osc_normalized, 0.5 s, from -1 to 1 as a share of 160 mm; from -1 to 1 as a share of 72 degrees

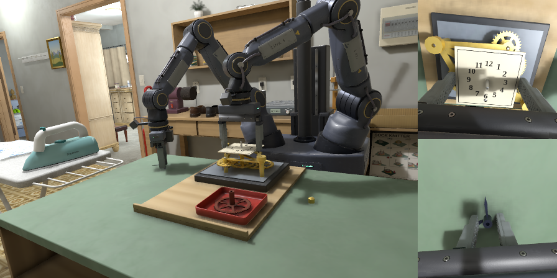R 432 -373 16, 0 0 -100, -87 -50 0, 28. L 433 -64 101, 0 0 -100, -1 -100 0, 99. Base. Camera 1162 298 311, -82 -53 -22, -53 85 -8

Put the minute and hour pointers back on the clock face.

[0.000, 0.000, 0.000, 0.001, 0.001, 0.007, 1.00, 0.003, -0.001, -0.017, 0.000, 0.000, 0.000, -1.00, 0.000, 0.000, 0.000]
